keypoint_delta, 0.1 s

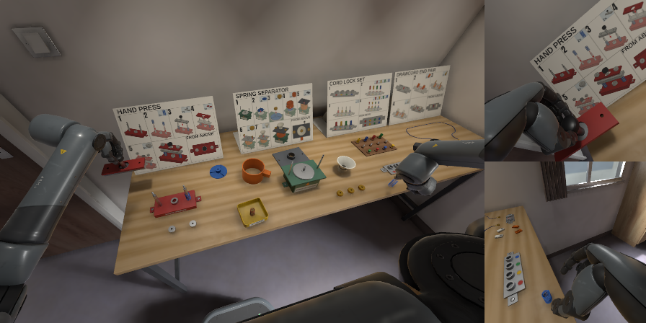R 648 563 419, 18 80 58, 87 15 -47, 28, tips 17 16 123, 26 77 125, 6 44 75, -13 40 67. L -454 455 449, 1 100 1, 27 1 -96, 22, tips 17 -25 123, 25 -66 125, 6 -61 125, -14 -43 56. Base. Head -14 47. Camera 656, 0 73 68, 100 0 0

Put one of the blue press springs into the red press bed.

R502511505504501498496500503t500505500i499496500m500500500r500500500 L500499500497499513505499485t502481495i499513496m500507497r500500500 B500500500 E501500
